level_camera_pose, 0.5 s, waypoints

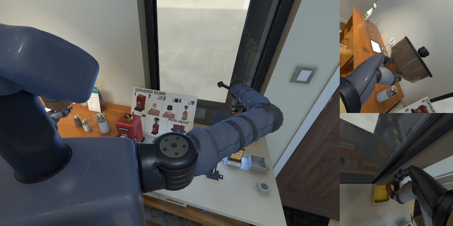R 391 562 787, 0 100 0, 72 0 69, 33, tips 16 23 124, 25 71 125, 6 71 125, -10 42 56, -22 42 51. L -496 459 655, 47 4 88, 88 -4 -47, 18, tips 18 -38 124, 24 -80 129, 3 -63 127, -13 -113 120, -31 -111 98. Base. Camera 763, 0 59 80, 100 0 0
R598640447500600500572500569033t500500500i500500500m500500500r500500500l500500500 L376615414547504588588496453018t500500500i500500500m500500500r500500500l500500500 B500500500

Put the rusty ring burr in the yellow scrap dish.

R603666444500600500591500540019t504536486i496480494m500482493l501499501 L376615414547504588588496453003t503481494i499511499m500504499l500499499
